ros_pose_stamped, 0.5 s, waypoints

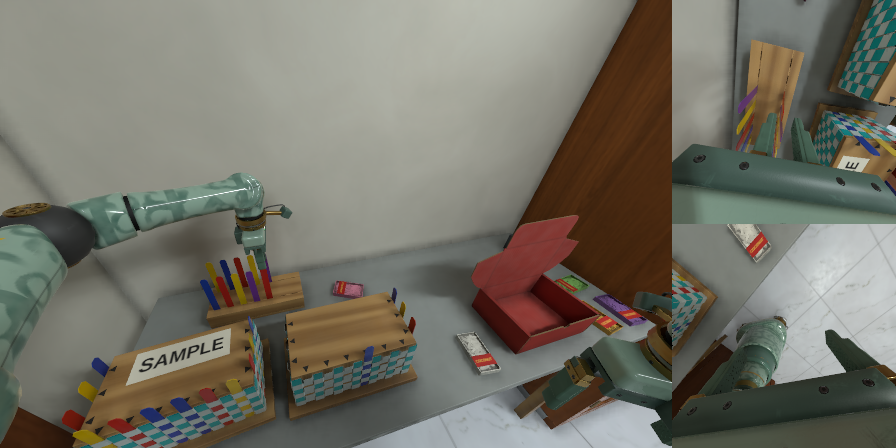R 357 -282 1038, 0 0 -100, 0 -100 0, 110. L 522 358 985, 0 0 -100, -85 -53 0, 22. Base. Camera 146 27 1409, 80 25 -55, 30 -95 0
right_pose: {position: {x: 0.3571, y: -0.2815, z: 1.0376}, orientation: {x: 1.000, y: 0.000, z: -0.002, w: 0.000}}
right_gripper: {position: 0.1100}
left_pose: {position: {x: 0.5225, y: 0.3584, z: 0.9850}, orientation: {x: -0.875, y: 0.484, z: 0.001, w: 0.000}}
left_gripper: {position: 0.0222}
base: {forward: 0.0000, left: 0.0000, turn_left: 0.000}

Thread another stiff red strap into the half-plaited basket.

right_pose: {position: {x: 0.3569, y: -0.2816, z: 1.0376}, orientation: {x: 1.000, y: 0.000, z: -0.002, w: 0.000}}
left_pose: {position: {x: 0.5217, y: 0.3570, z: 0.9467}, orientation: {x: -0.877, y: 0.480, z: 0.001, w: 0.001}}
